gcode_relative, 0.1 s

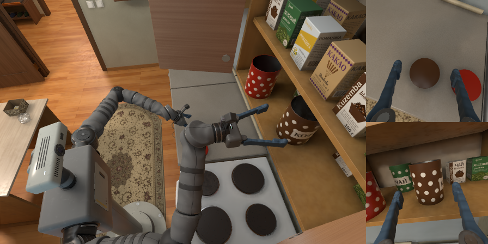R 761 -97 1523, 99 -11 1, -11 -99 0, 124. L 636 382 948, 64 5 -76, 8 -100 0, 124. Camera 412 -389 2040, 12 59 -80, 97 -25 -4

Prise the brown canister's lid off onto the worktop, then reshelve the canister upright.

T1 G91 G1 X-11.0 Y2.3 Z0.0
T2 G91 G1 X-2.1 Y0.1 Z12.1
